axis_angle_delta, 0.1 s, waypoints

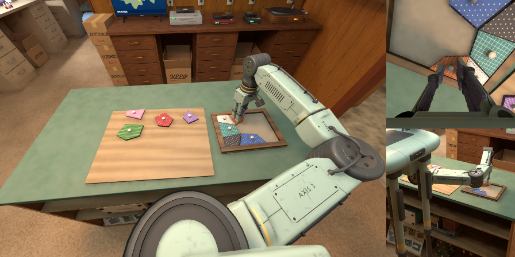R 702 -267 40, 0 0 -100, -46 89 0, 26. Base. Head -5 51. Camera 232 -7 542, 63 -6 -78, -9 -100 0

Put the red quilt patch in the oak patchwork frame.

position: 0.0 0.2 1.6
base: -0.1 0.0 0.0
